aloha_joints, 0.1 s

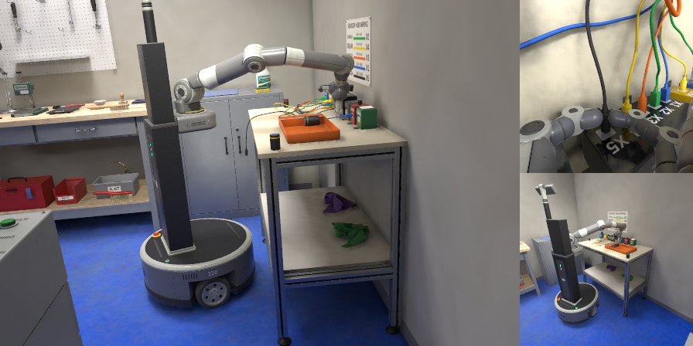R joints 50 66 46 49 -35 95 -119, 729 -247 900, 18 55 -82, 34 74 57, 6, tips 0 -17 156, 30 122 159, 0 12 159, -30 122 159. Torso joints 661. Base. Camera -406 -2128 1274, 33 89 -30, 93 -37 -8
[0.877, 1.149, 0.799, 0.855, -0.607, 1.661, -2.080, 0.04, 0.000, -0.017, 0.156, 0.030, 0.122, 0.159, 0.000, 0.012, 0.159, -0.030, 0.122, 0.159, 0.661, 0.000, 0.000, 0.000]

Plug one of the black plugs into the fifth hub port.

[0.856, 1.168, 0.790, 0.804, -0.619, 1.689, -2.095, 0.00, 0.000, -0.001, 0.147, 0.030, 0.127, 0.154, 0.000, -0.014, 0.141, -0.030, 0.127, 0.154, 0.661, 0.000, 0.000, 0.000]
